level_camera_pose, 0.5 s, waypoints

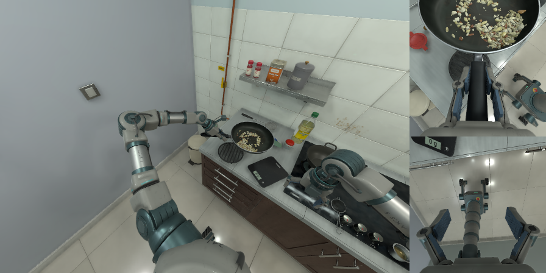R 363 536 189, 0 100 0, 71 0 -70, 96. L 119 622 567, 69 72 3, 4 0 -100, 26. Base. Camera 1700, 0 74 68, 100 0 0
R591634297500600500571500430096 L530656392569572503504500400026 B500500500

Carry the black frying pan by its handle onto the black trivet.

R590634297500600500571500430096 L508685388569571517525499403000
